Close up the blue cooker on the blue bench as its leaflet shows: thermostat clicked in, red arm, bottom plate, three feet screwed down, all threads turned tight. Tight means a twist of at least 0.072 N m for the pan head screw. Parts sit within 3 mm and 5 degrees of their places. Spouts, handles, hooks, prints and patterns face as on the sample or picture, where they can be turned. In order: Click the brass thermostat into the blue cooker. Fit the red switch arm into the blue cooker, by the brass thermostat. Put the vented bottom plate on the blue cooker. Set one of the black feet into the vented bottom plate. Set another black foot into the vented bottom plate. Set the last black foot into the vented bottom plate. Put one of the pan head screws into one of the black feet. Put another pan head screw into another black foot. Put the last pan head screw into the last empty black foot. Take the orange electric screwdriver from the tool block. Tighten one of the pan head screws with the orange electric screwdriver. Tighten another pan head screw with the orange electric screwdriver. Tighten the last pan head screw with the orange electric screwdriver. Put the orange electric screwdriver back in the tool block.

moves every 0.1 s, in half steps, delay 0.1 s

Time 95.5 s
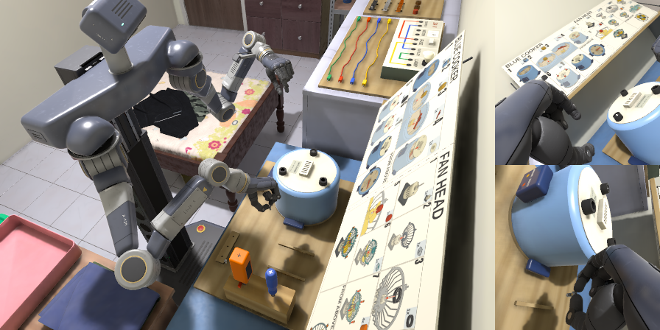C545 R506700409535587465570501572000t517536607i519554608m506545565r490542558l478541553e425677350 L517668507530579446462562569022t515479624i515427626m507456574r490460566l479460559e453707541

R577460545502486498500
R581470546502486498500e572462535
R583482546500486498500e566466540
R582494540500490498500e559476544
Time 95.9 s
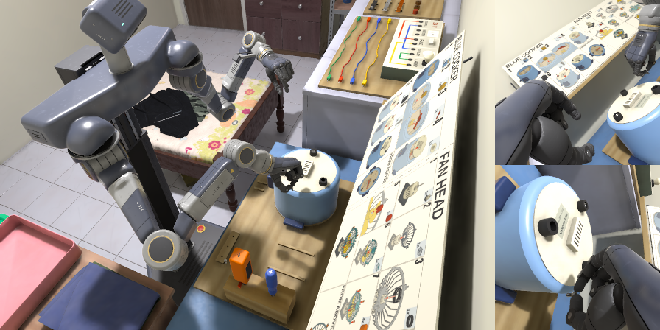C545 R525694420539587469561500579000t517536607i519554608m506545565r490542558l478542552e441669358 L517669507530579446462562569022t515479624i515427626m507456574r490460566l479460559e453707541

R576502533500492498500e549484545
R559506522500494498500e534492537
R539508512e521496524
R516508502500498498500
